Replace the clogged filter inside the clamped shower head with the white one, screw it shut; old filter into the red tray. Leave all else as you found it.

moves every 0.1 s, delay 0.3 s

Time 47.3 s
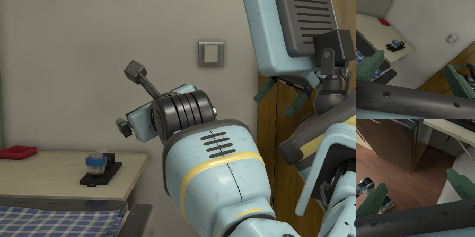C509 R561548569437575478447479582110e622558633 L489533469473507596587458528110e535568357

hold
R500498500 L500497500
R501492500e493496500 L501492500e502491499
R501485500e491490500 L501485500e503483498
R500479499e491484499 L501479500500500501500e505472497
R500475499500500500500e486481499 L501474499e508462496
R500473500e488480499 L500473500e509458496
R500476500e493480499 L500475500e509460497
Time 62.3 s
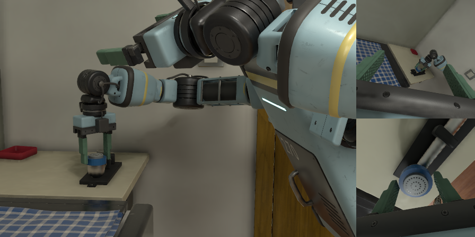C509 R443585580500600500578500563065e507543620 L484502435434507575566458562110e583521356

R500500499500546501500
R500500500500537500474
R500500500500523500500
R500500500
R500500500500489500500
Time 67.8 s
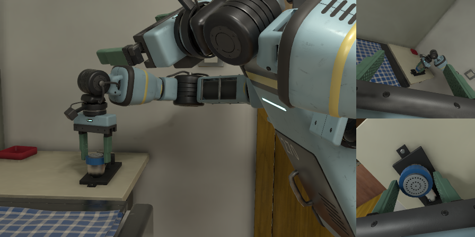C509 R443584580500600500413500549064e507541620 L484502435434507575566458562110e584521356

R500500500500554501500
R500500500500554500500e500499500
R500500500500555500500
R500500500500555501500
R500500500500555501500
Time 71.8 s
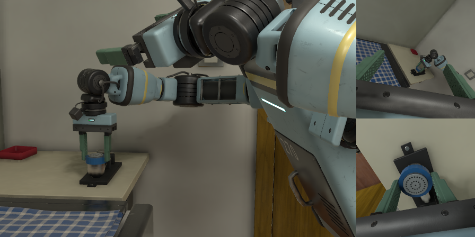C509 R443584580500600500402500520056e507542620 L484502435434507575566458562110e583521356

R500494499500460500500
R500494499500453499500
R500494499500450499500e500494500
R500494499500451499500e500494500
R500494499501456499500e499495499
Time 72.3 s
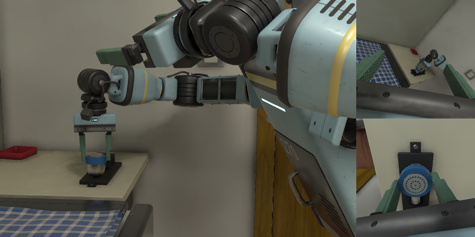C509 R443584580500600500403500475056e507541621 L484502435434507575566458562110e583521356

R500494499501466499500
R500494499501481499500
hold
hold
R500494500501487499500
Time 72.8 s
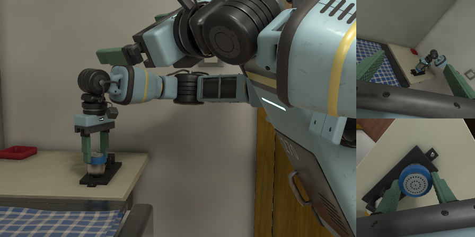C509 R443584580499600499448499415056e508540621 L484502435434507575566458562110e584521356

R500494500501472499500
R500494500501461499500
R500494500501456499500
R500494500501460500500
R500494500501467500500
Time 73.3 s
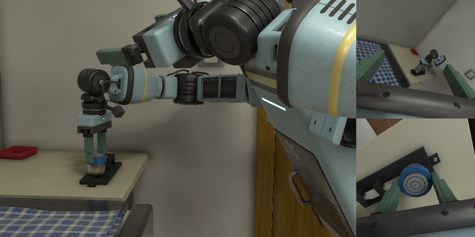C509 R443584580500600499476499403056e508540621 L484502435434507575566458562110e584521356

R500494500501481500500
hold
R500494500501499500500
hold
hold
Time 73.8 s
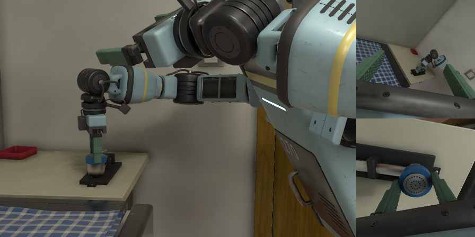C509 R443584580500600499532499405056e507540621 L484502435434507575566458562110e584521356

R500497500501503500510
R500499500501507500508
R501500500501518500500
R501504501501531500500
R501503501501543500500
R501501500500550500500e499498500
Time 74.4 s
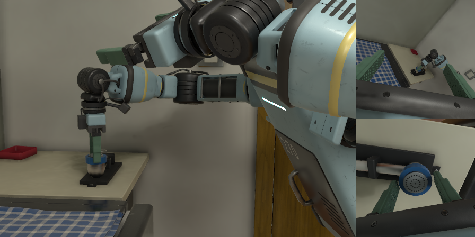C509 R442583580500600499528499404064e507539620 L484502435434507575566458562110e584521356

R501500500500554500500
R500500500500555501500
R500500500500554501500
R500501500500554501500
R500501500500555500500
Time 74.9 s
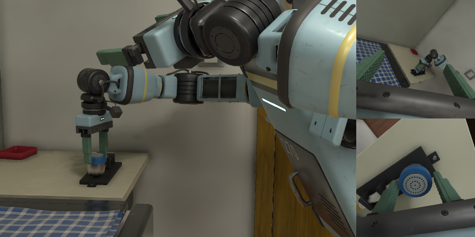C509 R443584580500600500450500413064e507540621 L484502435434507575566458562110e583521356

R500500500500555500500
R500499500500554501500
R500500500500555501500
R500500500500555501500e500499500
R500500500500555500500
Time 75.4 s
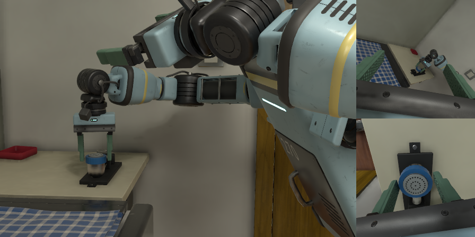C509 R443584580500600500400500497064e507541620 L484502435434507575566458562110e583521356

R500500500500555500500
R500501500500554501500
R500500500501554501500
R500499500500554500500
R500499500500554500500e500499500
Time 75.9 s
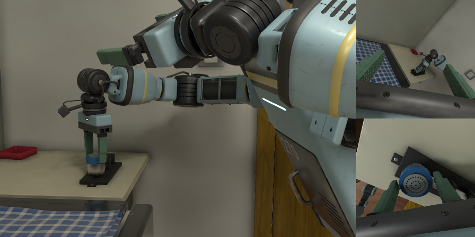C509 R443584580500600500455500590064e507542620 L484502435434507575566458562110e584521356

R501500500500555501500
R500500500500554501500
R500500500500554500500
R500500500500554500500
R500500500501555501500
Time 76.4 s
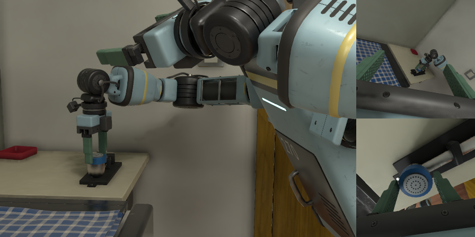C509 R443584580500600500544500590064e507543620 L484502435434507575566458562110e583521356

R500500500501555501500
R500500499500553500500e500499500
R500500499500547500500
R500500500500538501474
R500500500500524501500
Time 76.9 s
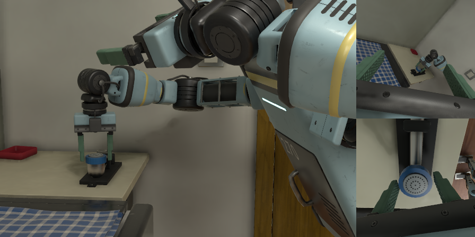C509 R443584580500600500600500509064e507545620 L484502435434507575566458562110e584521356

R500500501500509500500
R501499500500489499500
R501499500500472499500
R501498500500459499500
R500498500500451499500
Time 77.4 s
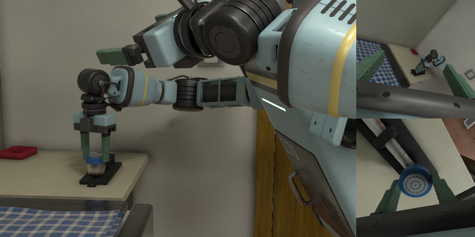C509 R443584580500600500588501453056e507545620 L484502435434507575566458562110e583521356

R500497500500448498500
R500497500500448498500
R500497500500447498500
R500496500501447498500
R500496500501448498500
